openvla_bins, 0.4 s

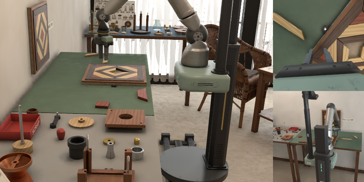R -179 -184 2050, -2 94 33, 67 26 -70, 35. Base. Camera 569, 3 -94 -33

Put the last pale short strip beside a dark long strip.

99 104 199 128 138 133 82 128 128 128
